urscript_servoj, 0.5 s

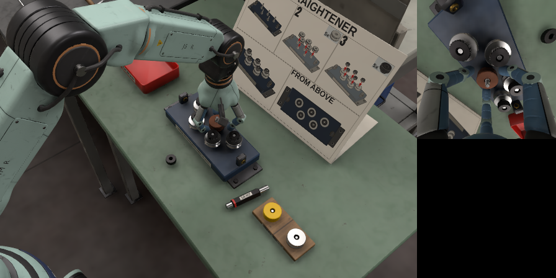R joints 4 38 80 1 54 -113, 566 -37 56, 0 0 -100, -33 94 0, 51, tips 0 -33 146, 29 17 147, -29 16 147. Torso joints 267. Base. Camera 108 -456 876, 41 40 -82, 70 -72 -1
servoj([0.0635, 0.6630, 1.4033, 0.0093, 0.9349, -1.9800])
rq_move(164)
set_thumb([0.000, -0.033, 0.146])
set_index([0.029, 0.017, 0.147])
set_middle([-0.029, 0.016, 0.147])
set_torso([0.267])
set_base([0.000, 0.000, 0.0000])

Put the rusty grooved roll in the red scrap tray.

servoj([0.0638, 0.6619, 1.4061, 0.0095, 0.9312, -1.9807])
rq_move(217)
set_thumb([0.000, -0.023, 0.146])
set_index([0.019, 0.011, 0.146])
set_middle([-0.019, 0.011, 0.146])
